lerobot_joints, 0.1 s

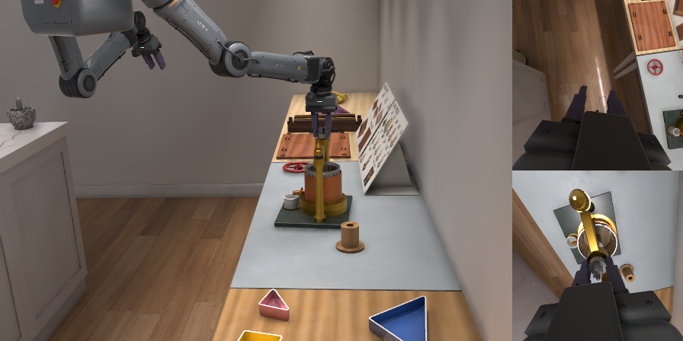R joints 38 7 6 46 -16 -84 -20, 619 -329 285, -1 0 -100, 45 -89 0, 31. L joints 8 3 16 115 3 -90 -2, 529 402 476, 52 17 -84, 30 -95 0, 40. Torso joints 729. Base. Camera -842 -1476 758, 67 67 -30, 69 -72 -5
{"right_j1.pos": 37.5, "right_j2.pos": 7.2, "right_j3.pos": 6.1, "right_j4.pos": 45.6, "right_j5.pos": -16.3, "right_j6.pos": -83.8, "right_j7.pos": -19.8, "right_grip.pos": 33, "left_j1.pos": 7.8, "left_j2.pos": 3.2, "left_j3.pos": 16.3, "left_j4.pos": 114.6, "left_j5.pos": 3.1, "left_j6.pos": -90.2, "left_j7.pos": -1.9, "left_grip.pos": 42, "t1.pos": 729.1, "forward.pos": 0.0, "left.pos": 0.0, "turn_left.pos": 0.0}

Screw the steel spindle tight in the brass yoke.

{"right_j1.pos": 36.8, "right_j2.pos": 5.4, "right_j3.pos": 6.4, "right_j4.pos": 47.1, "right_j5.pos": -3.1, "right_j6.pos": -84.1, "right_j7.pos": -5.0, "right_grip.pos": 1, "left_j1.pos": 7.9, "left_j2.pos": 3.2, "left_j3.pos": 16.3, "left_j4.pos": 114.6, "left_j5.pos": 3.1, "left_j6.pos": -90.2, "left_j7.pos": -1.9, "left_grip.pos": 42, "t1.pos": 729.1, "forward.pos": 0.3, "left.pos": 0.0, "turn_left.pos": 0.0}
